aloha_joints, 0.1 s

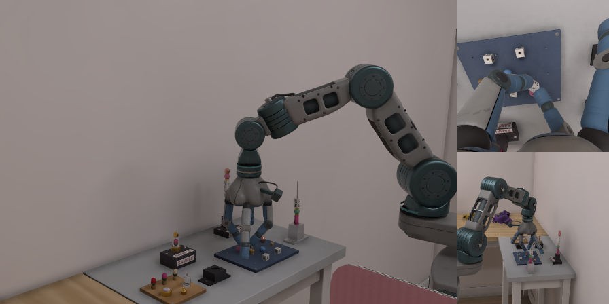R joints -1 -34 28 93 0 60 5, 571 239 51, 0 0 -100, 87 49 0, 8, tips 0 -12 157, 112 0 148, 0 15 157, -112 0 148. Torso joints 519. Camera -74 1249 521, 56 -80 -21, -82 -57 1
[-0.012, -0.593, 0.483, 1.617, 0.007, 1.044, 0.085, 0.05, 0.000, -0.012, 0.157, 0.112, 0.000, 0.148, 0.000, 0.015, 0.157, -0.112, 0.000, 0.148, 0.519]

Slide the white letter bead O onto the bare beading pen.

[0.022, -0.583, 0.365, 1.671, 0.009, 1.108, 0.161, 0.00, 0.000, -0.009, 0.156, 0.112, 0.000, 0.148, 0.000, 0.010, 0.155, -0.117, 0.000, 0.144, 0.519]
